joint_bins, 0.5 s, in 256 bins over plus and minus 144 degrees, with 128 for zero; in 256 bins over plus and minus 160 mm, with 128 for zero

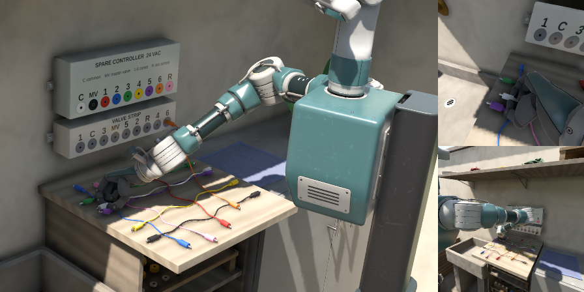R joints 81 36 -117 90 25 -36 125, 633 -68 -4, 14 44 -88, 96 -30 0, 1, tips 18 35 105, 18 58 107, 7 44 68, -10 40 61, -21 40 55. Torso joints 728. Base. Camera -290 1286 864, 39 -84 -38, -89 -45 9

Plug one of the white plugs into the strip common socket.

129 129 128 130 128 126 128 0 130 139 121 131 118 121 128 129 124 128 129 125 127 129 126 128 128 128 128
